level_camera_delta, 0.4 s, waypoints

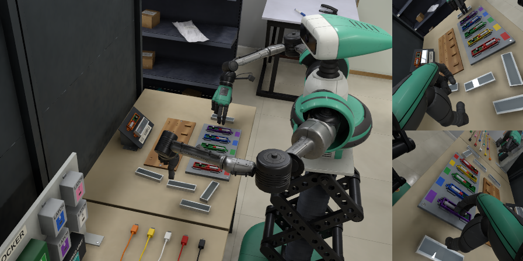R 178 1056 1612, -1 100 -2, -27 -2 -96, 56, tips 15 13 125, 24 84 125, 7 84 126, -10 40 66, -22 39 60. L -24 988 1157, 0 100 0, -6 0 -100, 25, tips 16 -19 106, 16 -74 108, 7 -44 74, -10 -40 66, -21 -39 59. Base. Camera 1946, 3 57 82, 100 -6 0

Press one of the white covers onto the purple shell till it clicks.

R503507553498500500490t500504500i500494500m500494500r500500500l500500499 L499500500500501500501t500501500i500500500m499500500r500501499l500500500 B500501500
